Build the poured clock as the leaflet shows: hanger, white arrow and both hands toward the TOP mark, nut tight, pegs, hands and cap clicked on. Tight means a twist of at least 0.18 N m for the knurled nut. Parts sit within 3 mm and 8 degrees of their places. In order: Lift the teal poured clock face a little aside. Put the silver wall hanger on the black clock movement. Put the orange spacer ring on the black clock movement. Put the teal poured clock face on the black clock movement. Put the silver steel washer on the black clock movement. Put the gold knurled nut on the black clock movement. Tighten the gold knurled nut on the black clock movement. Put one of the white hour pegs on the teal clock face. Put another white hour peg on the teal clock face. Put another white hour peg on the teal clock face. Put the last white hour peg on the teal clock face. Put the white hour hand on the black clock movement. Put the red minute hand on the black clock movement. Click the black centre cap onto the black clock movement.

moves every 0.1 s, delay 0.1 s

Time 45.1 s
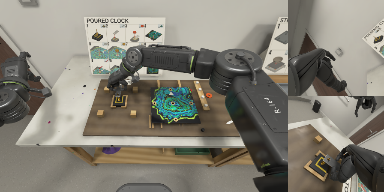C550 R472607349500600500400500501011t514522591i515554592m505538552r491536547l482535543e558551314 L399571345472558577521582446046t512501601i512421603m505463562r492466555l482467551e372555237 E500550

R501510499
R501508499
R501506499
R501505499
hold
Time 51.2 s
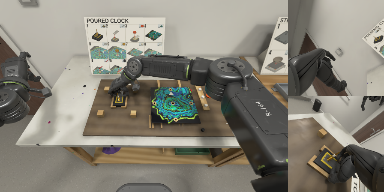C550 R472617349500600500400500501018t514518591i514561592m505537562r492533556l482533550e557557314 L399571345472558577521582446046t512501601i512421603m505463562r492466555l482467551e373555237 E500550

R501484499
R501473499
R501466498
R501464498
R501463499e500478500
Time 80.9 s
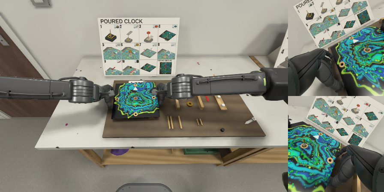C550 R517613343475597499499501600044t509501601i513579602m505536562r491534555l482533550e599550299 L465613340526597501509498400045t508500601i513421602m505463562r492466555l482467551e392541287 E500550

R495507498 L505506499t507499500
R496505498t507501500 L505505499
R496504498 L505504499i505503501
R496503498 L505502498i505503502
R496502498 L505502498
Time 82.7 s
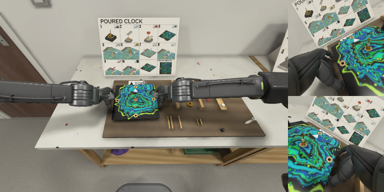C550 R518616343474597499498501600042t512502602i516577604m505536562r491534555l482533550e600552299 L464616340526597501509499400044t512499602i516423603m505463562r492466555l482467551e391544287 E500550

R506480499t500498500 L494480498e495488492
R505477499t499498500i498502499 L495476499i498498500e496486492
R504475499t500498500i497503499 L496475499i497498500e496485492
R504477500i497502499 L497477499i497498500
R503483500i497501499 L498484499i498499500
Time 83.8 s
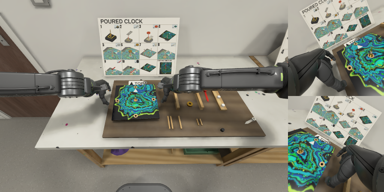C550 R521605343475597498497501600045t513499602i512578602m505536562r491534555l482533550e603546296 L462605339526597501508499400045t513500602i513421603m505463562r492466555l482467551e388538282 E500550

R501500498 L501499499
L502499499
hold
R501499499
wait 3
R493500513501490498500t499503497i500496495e490494507 L498487499501499501500
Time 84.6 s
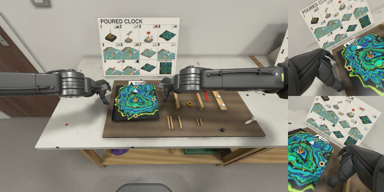C550 R521605343475597498497501600045t513499602i512578602m505536562r491534555l482533550e603546296 L462605339526597501508499400045t513500602i513421603m505463562r492466555l482467551e389537282 E500550

R485501527501480494500t500508491i501491489 L494475501502499502500
R478501538502473492500t500512489i501489490 L479467507505497506500
R476501542503470491500t501511492i501490494 L462467513508495510500
R475500543504470492500t501508496i500497498 L449469517511493514500
R475500543505469492500i500497500 L443471518512492516500
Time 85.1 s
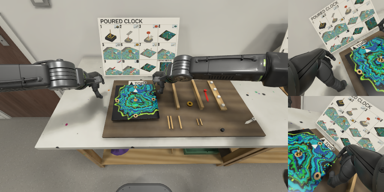C550 R515606355485599493468501595027t513512591i513565592m505536562r491534555l482533550e596543301 L454595342519598507512505401045t513500602i513421603m505463562r492466555l482467551e386535278 E500550

R475500542506469493500t500502499i500498499 L441472518513491516500
R475500542507470493500i500498500 L440472516515490516500
R477503540507471494500i500498500 L439472508522490515500
R479505536507474495500t500503499i500496499m500500498r500500498l501500498 L438472499529490513500
R486510525505481497500t500499500i500499500m499500500r501500500l501500500 L437472491535490512500
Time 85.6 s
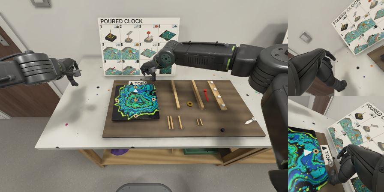C550 R504607373498600497429501570021t513515590i514562591m505536562r491534555l482533550e577548310 L426582349494594534521535409045t513500602i513421603m505463562r492466555l482467551e377540262 E500550

R492513513t500500501i500502500m500500501r500500501 L437473486539490512500
R497515505502495500500t500499501m500500501r500500501l500500501 L438474484541491513500
R500515501e494508501 L442475485539492513500e494526460
R501511500 L459483488528494510500e498518464
L478490492516497506500e500509481
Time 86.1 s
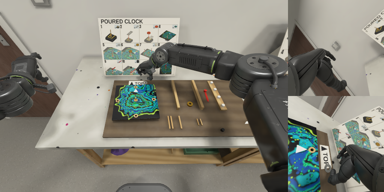C550 R502612378500600500422500563022t513515591i514564591m505536562r492534556l482533550e572553312 L403572346475565572522576439045t513500602i513421603m505463562r492466555l482467551e373553243 E500550

Le500506491
hold
hold
hold
hold
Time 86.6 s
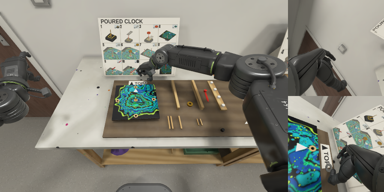C550 R502613378500600500422500563022t513515591i514564591m505537562r492534556l482533550e572553312 L399570345472557577520582446045t513500602i513421603m505463562r492466555l482467551e372555237 E500550

hold
hold
R502499499 L502499499
hold
L502499499
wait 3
R501501498
R502504498
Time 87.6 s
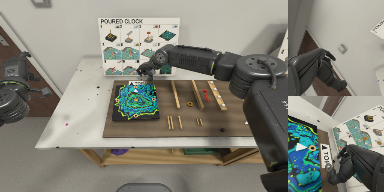C550 R502613378500600500422500563022t513515591i514564591m505537562r492534556l482533550e572553312 L399570345472557577520582446045t513500602i513421603m505463562r492466555l482467551e372555237 E500550

R502506498
R502507498
R502506499
R502507499
R501507499
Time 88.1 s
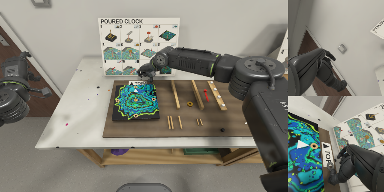C550 R503616377500600500422500563022t513515591i514564591m505537562r492534556l482533550e572555312 L399570345472557577520582446045t513500602i513421603m505463562r492466555l482467551e372555237 E500550

R501507498
R501507499
R501506499
R501506499
R501506499
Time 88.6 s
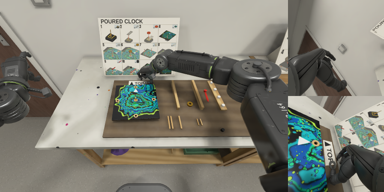C550 R503619377500600500422500563022t513515591i514564591m505537562r492534556l482533550e572557312 L399570345472557577520582446045t513500602i513421603m505463562r492466555l482467551e372555237 E500550

R501507498
R500506498
R500505498
R501503499
hold
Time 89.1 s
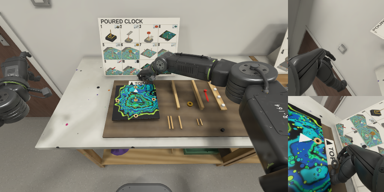C550 R503622377500600500422500563022t513515591i514564591m505537562r492534556l482533550e572558312 L399570345472557577520582446045t513500602i513421603m505463562r492466555l482467551e372555237 E500550

hold
R501499499
hold
Ri499499501
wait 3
Rt500503500i500497500
Rt501505500i501495500
hold
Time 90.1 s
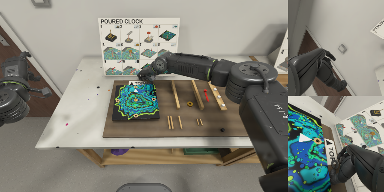C550 R503621377500600500422500563019t514517591i514562592m505537562r492534556l482533550e572558312 L399570345472557577520582446045t513500602i513421603m505463562r492466555l482467551e372555238 E500550

Ri501495500
Rt500502500i500495500
Ri500495500
R501500499t500502500i500495500
Rt500503500i500495500
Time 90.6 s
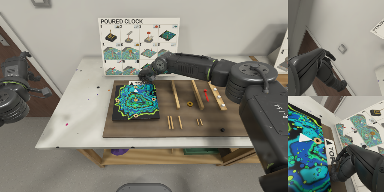C550 R503621377500600500422500563012t514521591i514555592m505536562r492534556l482533550e572558312 L399570345472557577520582446045t513500602i513421603m505463562r492466555l482467551e372555238 E500550

Rt501503500i501495500
Rt500501499i500498499
Rt500503498i501496498m500500498r500500498l500500498
Rm500500497
R501501499t500505498i501494498r500500497
Rt500506498m500500497l501500498
Ri501493498m500500497r500500498
Rr500500498l501501498
Rm500500497r500500498l500500498
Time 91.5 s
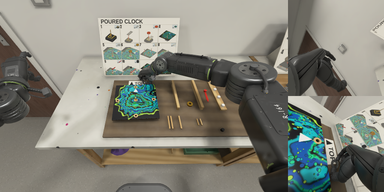C550 R503621378500600500422500563011t514522591i515555592m505537558r492534552l482533547e571559312 L399570345472557577520582446045t513500602i513421603m505463562r492466555l482467551e372555238 E500550

hold
Ri501493497m500500498r500500498l500500498
Rm500500498r500500498
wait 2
R501495499m500501499r500501499l500501499
R501490499
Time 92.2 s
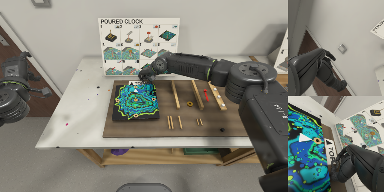C550 R503621378500600500422500563011t514522591i514555592m505537554r492534549l482533544e571559312 L399570345472557577520582446045t513500602i513421603m505463562r492466555l482467551e372555238 E500550

R501481499
R500474498
R500467494r500501499l500501499
R498463489
R493465474e513472496
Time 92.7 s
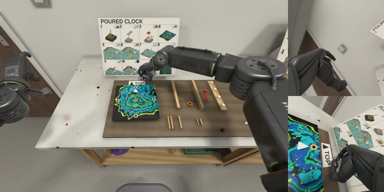C550 R503613377500600500423500563012t514522591i515555592m505538553r492535548l482535543e573555312 L399570345472557577520582446045t513500602i513421603m505463562r492466555l482467551e372555237 E500550

R488469459500500499500
R484475446
R482480438
R481487435
R481493436e504482496
